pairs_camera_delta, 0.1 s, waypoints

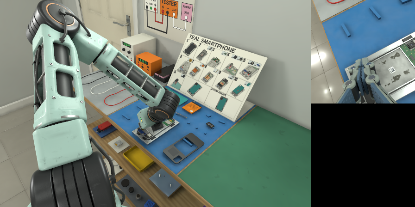R -53 90 897, -31 30 90, 88 -28 39, 0. Base. Camera 647, 0 -80 -60

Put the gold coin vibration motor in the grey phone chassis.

position x=+10 y=-8 z=-6 rotation rx=+0.2 ry=+0.8 rz=-0.2 grip=+40 | base forward=+0 left=+0 turn_left=+0.0
